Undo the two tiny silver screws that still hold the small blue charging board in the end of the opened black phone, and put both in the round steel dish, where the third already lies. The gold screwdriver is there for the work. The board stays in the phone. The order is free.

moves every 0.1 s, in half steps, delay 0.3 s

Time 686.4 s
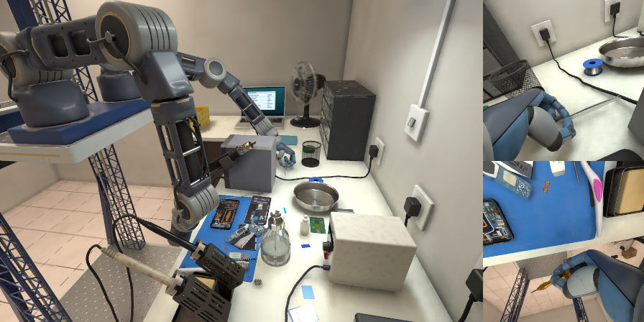C527 R445618378455536582479585452000t520536602i520549606m504541603r491532550e453499362 L540630478493587450400497509000t515470590i517458591m505463557r491465551e463530507

L493502483
L493500483
L494498487
L495498491
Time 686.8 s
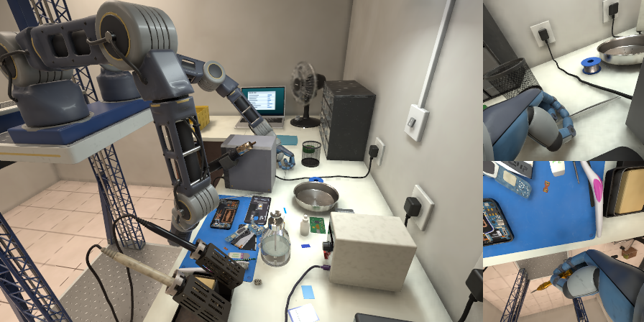C527 R445618378455536582479585452000t520536602i520549606m504541603r491532550e453499362 L539632476495587450400499509000t515470590i517458591m505463557r491465551e462532508

hold
L498498498
hold
hold
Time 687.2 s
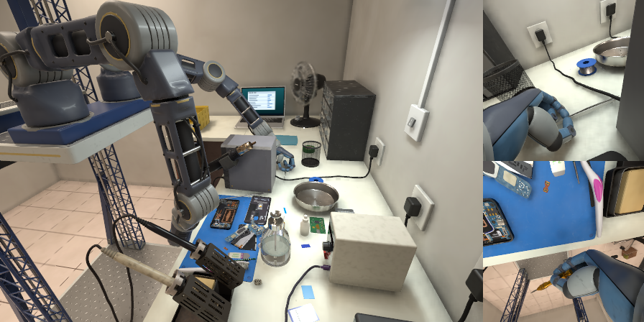C527 R445618378455536582479585452000t520536602i520549606m504541603r491532550e453499362 L539632473495587450400499509000t515470590i517458591m505463557r491465551e462532508

hold
Lt500498500
Lm500500501
Lt500499500i500501499r500500501
Lm500500502
hold
Lm500500502r500501501
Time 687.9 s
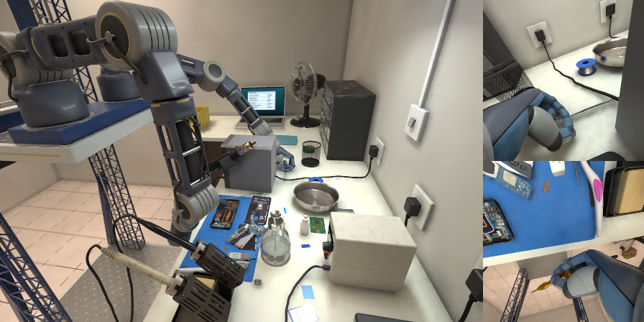C527 R445618378455536582479585452000t520536602i520549606m504541603r491532550e453499362 L539633473495586450400499509000t515470591i517458591m505463557r491465551e462532508

Lr500501501
hold
Li500501500m500500501r500500501
hold
hold
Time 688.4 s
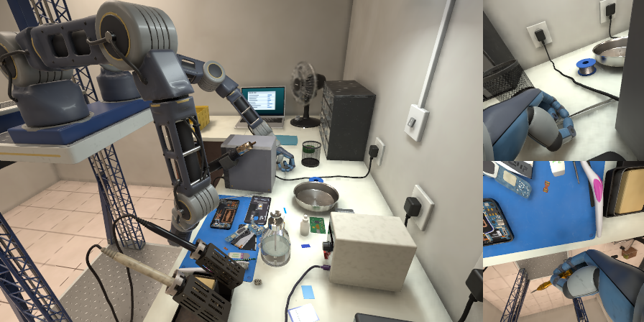C527 R445618378455536582479585452000t520536602i520549606m504541603r491532550e453499362 L539633473495586450400499509000t515471591i516458591m505463559r491466552e462532508

Lr500500501
L498500500
hold
L498500500
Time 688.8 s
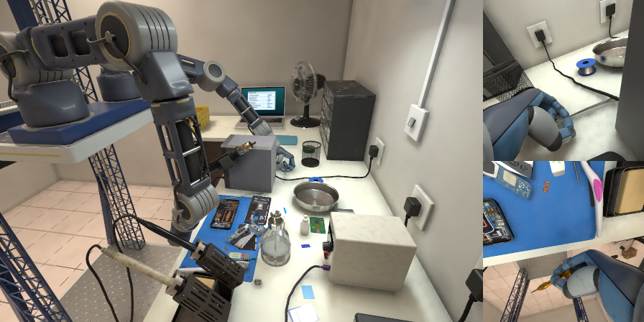C527 R445618378455536582479585452000t520536602i520549606m504541603r491532550e453499362 L539633473495586450400499509000t515471591i516457592m505463560r491466553e462532508

hold
hold
hold
hold
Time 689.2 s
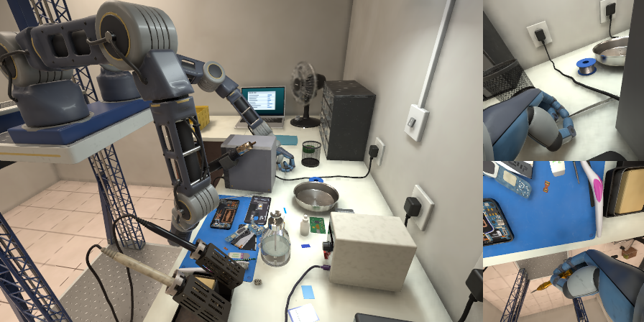C527 R445618378455536582479585452000t520536602i520549606m504541603r491532550e453499362 L539633473495587450400499509000t515470591i516457592m505463560r491466554e462533508

L498500498
L496500499
hold
hold
hold
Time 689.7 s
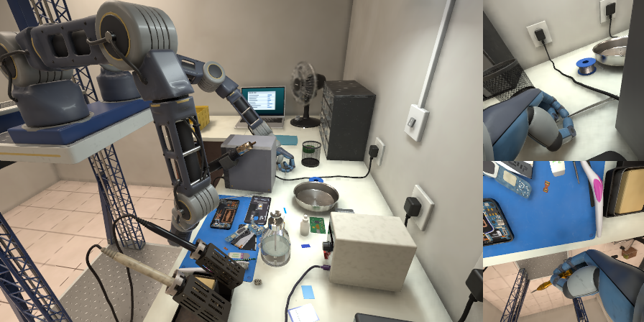C527 R445618378455536582479585452000t520536602i520549606m504541603r491532550e453499362 L538633473495586450400499509000t515470590i516457592m505463560r491466554e462533508

Lt500499500
Lt500501500i500501500
Lt500502500i500498500
Lt500505500i499495500
Lt500507500i499489500
Lt499508501i498488500m500500501r500500501
Li498489500m500500502
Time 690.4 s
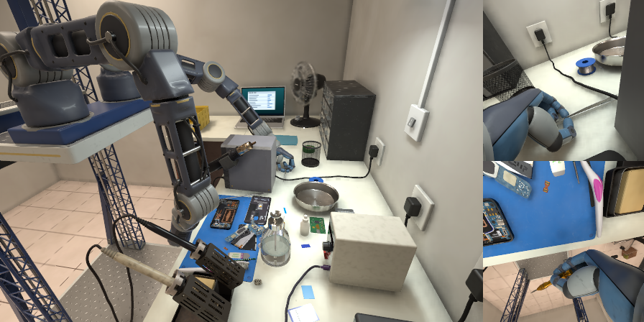C527 R445618378455536582479585452000t520536602i520549606m504541603r491532550e453499362 L538633473495587450400499509000t515472590i516456592m505463560r491466554e462533508

Lt499502500i499493500r500500501
Li500499500
Lt499499500i500503500
Lt500499500m500500499
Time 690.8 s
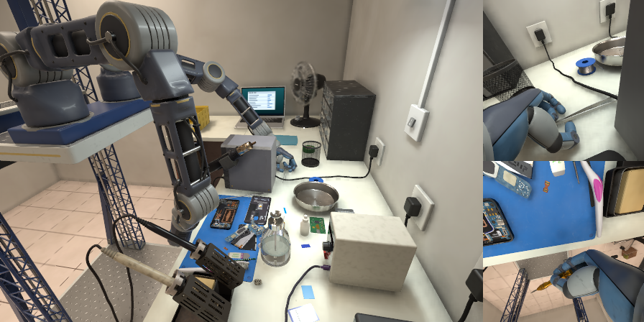C527 R445618378455536582479585452000t520536602i520549606m504541603r491532550e453499362 L538633473495586450400499509012t515479591i514444591m505463562r491466555e462533508

Lr500500499
hold
hold
hold
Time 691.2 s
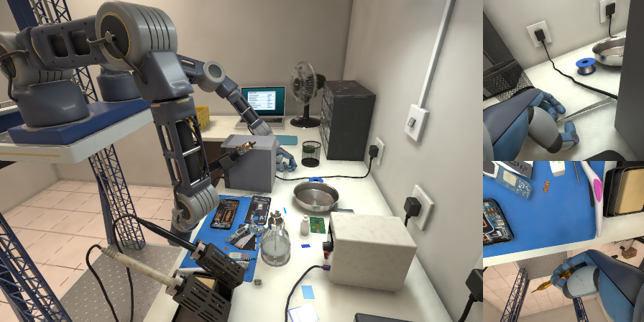C527 R445618378455536582479585452000t520536602i520549606m504541603r491532550e453499362 L538633473495587450400499509011t514478590i515446591m505463561r491466555e462533508

Li500501500
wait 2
L498496500
L498492500
L500486500
L498482500
L498474500t500499500m500500502r500500501
R498496500 L498466500m500500501
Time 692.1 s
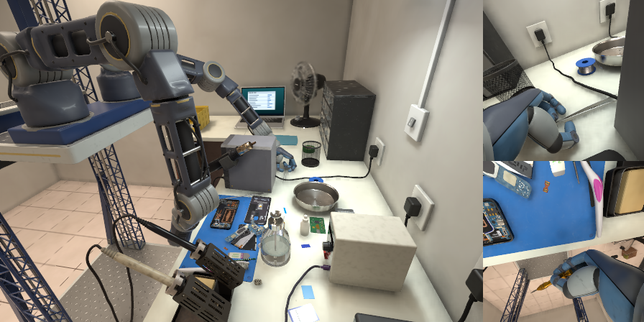C527 R445618378455536582479585452000t520536602i520549606m504541603r491532550e453499362 L538632473495587450400499509010t515478590i515447591m505464561r491466554e462532509

R500486500499500496500 L498456498e506460513
R502472502499498492500 L500444500m500500499e504448516
R506454501500496486500 L498420500r500500499e501428524
R510440501499496480500 L498398500498500500500e498410527
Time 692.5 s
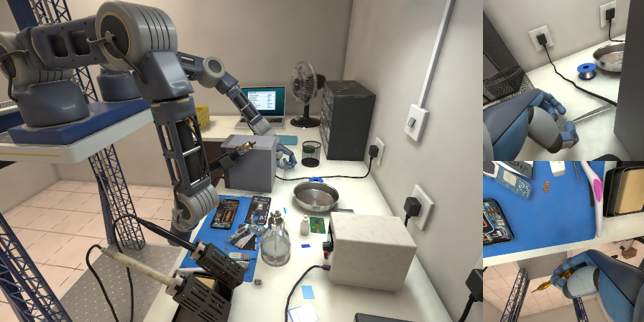C527 R445617378455536582479585452000t520536602i520549606m504541603r491532550e453498362 L538628473495587450400499509009t515477590i515447591m505464562r491466555e462528512

R516430500498494474500 L496388499t500499500m500500501r500500501e497400521
R520426499498492470500 L495388497m500500501r500500501
R526426498497490464500 L493388493498502500500r501500500
R532428497496490458500 L492388489m500500499r500500499
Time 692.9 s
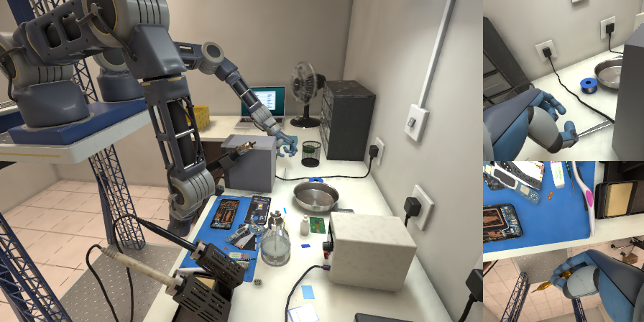C527 R447607378458542580492587451000t520536602i520549606m504541603r491532550e449482361 L538608473495586450400499509009t515477590i515447591m505464561r491466554e462507518

R536434497495488454500 L490390485498502500500
R540440496495488452500 L487392480496502501500
R542450496497488450500 L482394472494502501500m500500502r500500501
R542458496497486450500 L476400463494502501500t500499500m500500501
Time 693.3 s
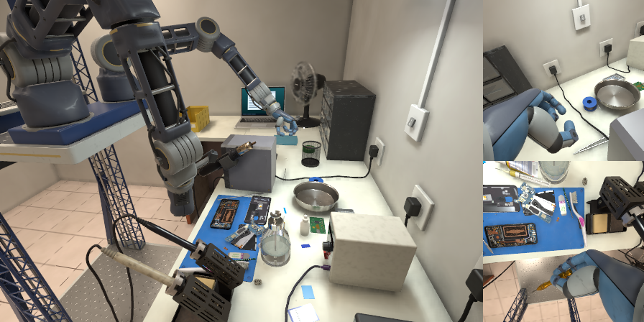C527 R453594378464553577516584449000t520536602i520549606m504541603r491532550e442468358 L537587472495586449400499509008t515476590i515447591m505464561r492466554e460491519

R544462500497486450500 L466412448492504501500
R547464505497488450500 L458428435490506501500m500500499r500500499
R546468508497488450500 L453444424488506502500r500500499
R546472510495488450500 L447456415488504502500
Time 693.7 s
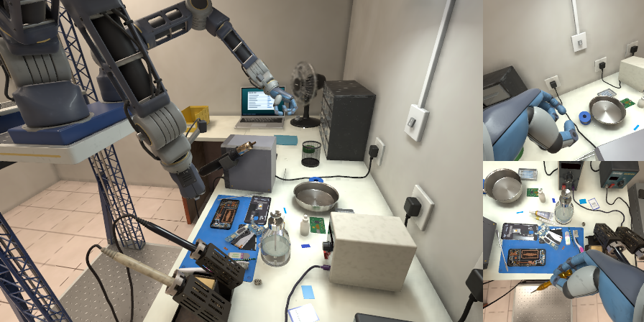C527 R464582377481568571554568450000t520536602i520549606m504541603r491532550e425459345 L533562464493584446401499511007t515475590i515447591m505464562r492466555e454468515

R546474514495488448500 L443470411490504501500t500499500m500500501r500500501
R549474517497486448500 L440482410490506499500
R549476517497486450500 L440492410490506499500e505588548
R547478517497488450500e467586452 L440498410490504501500e513606536
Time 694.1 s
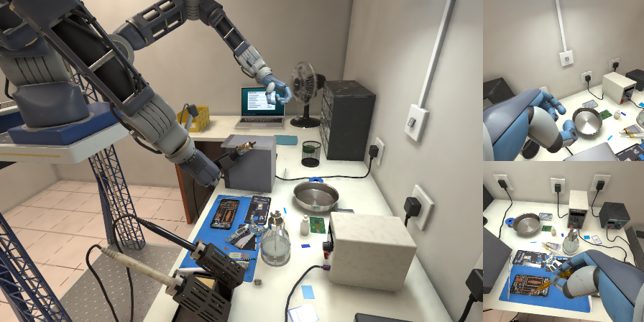C527 R474576378498573568577545454000t520536602i520549606m504541603r491532550e416463335 L524552449491580440401499514007t515475590i515447591m506464561r492466554e451465518

R543482518497490454500 L442508409490504501500
R537486517499492462500 L446518409492504499500
R528490514498494472500 L450530408492502499500
R518492510499494480500e497530492 L455540412494502501500e535610465
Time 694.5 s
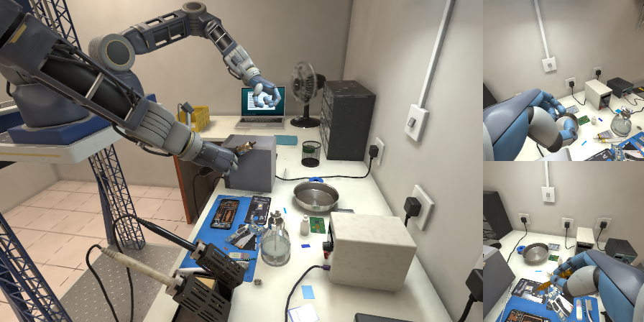C527 R486571382519572567592511462000t520536602i520549606m504541603r491532550e407479323 L512550429488575435402499518006t515474590i515447591m506464562r492466555e451481527

R507494505e491530493 L465546424496502501500e530596457
R500498502499500496500e491522493 L475544439e523578460
R498498500 L484538456
L490528471
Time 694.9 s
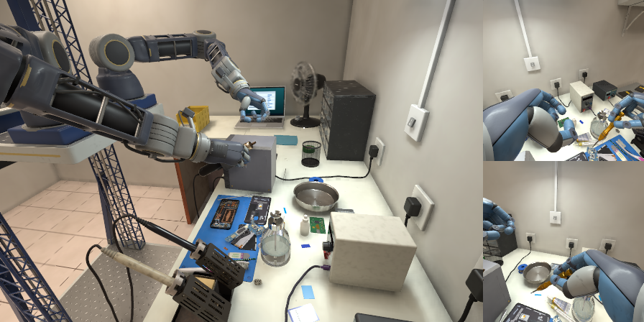C527 R493569385531567567594488468000t520536602i520549606m504541603r491532550e404494318 L500557407486571431402500520006t515474590i515447591m506464562r492466555e460509521

L494514485
hold
hold
hold
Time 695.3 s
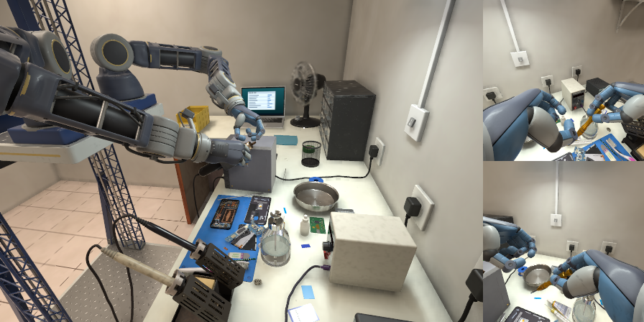C527 R493569385532567567594487467000t520536602i520549606m504541603r491532550e404494318 L498565399486571431402500520006t515474590i515447591m506464562r492466555e462518516

hold
hold
R498498502 L498498502
hold
R498498502 L498498502
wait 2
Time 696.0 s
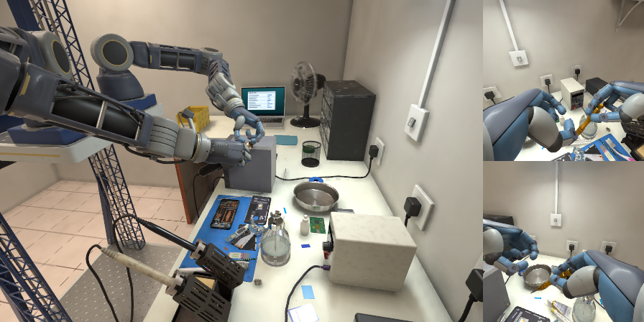C527 R493569385532567567594488467000t520536602i520549606m504541603r491532550e404494318 L498565398486571431402500520006t515474590i515447591m506464562r492466555e462518515

L496510488t500503500i500497500
L493522477502498502500
L490530471
L490530471e506536473
L492526475e504534475
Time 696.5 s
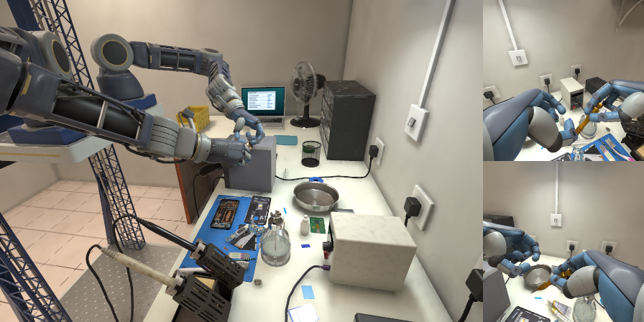C527 R493569385532567567594488467000t520536602i520549606m504541603r491532550e404494318 L497567397486571431402500520008t515475590i515446591m506464562r492466555e462519515

L493520479e503526479
L496516486502500500500e502518486
L497510492e503510490
L497504494e505500491
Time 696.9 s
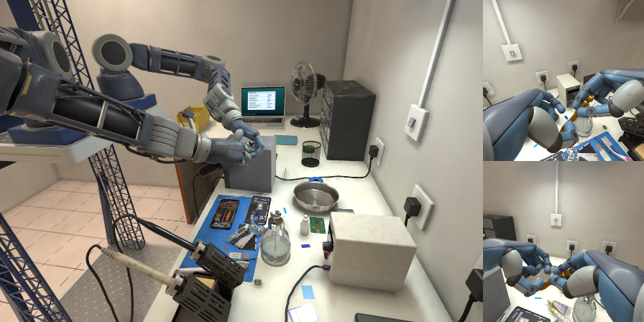C527 R493569385532567567594488467000t520536602i520549606m504541603r491532550e404494318 L496573391486572432402499519010t515477590i515444591m506464562r492466555e464526509

L497500496e505492495
Le504492497
hold
L498498500
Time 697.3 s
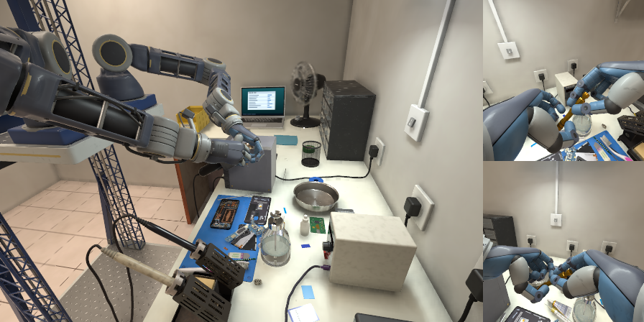C527 R493569385532567567594488467000t520536602i520549606m504541603r491532550e404494318 L496575389486572432402499519010t515477590i515444591m506464562r492466555e464528506

hold
Lt500495500i500504500
hold
Li500504500
Li501504500
Lt500503500i501504501
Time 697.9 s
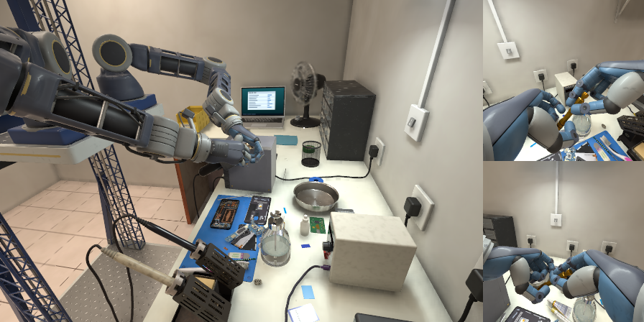C527 R493569385532567567594488467000t520536602i520549606m504541603r491532550e404494318 L496575389486572432402499519008t515475590i515446591m506464562r492466555e465527506

Li501504501
Li500505500
Li500505500
Li500504499
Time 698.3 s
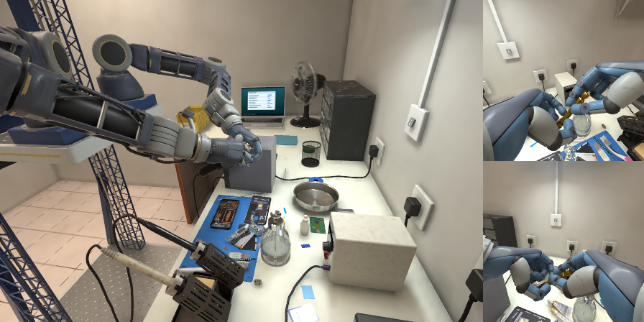C527 R493569385532567567594488467000t520536602i520549606m504541603r491532550e404494318 L495575389486572432402499519003t515473591i516450592m506464562r492466555e465527506

Lt500497499i500502498
Lt500494498i501504497m500500498r500500498
Lt501491496i502506495m500500497
Li501506496r500500497
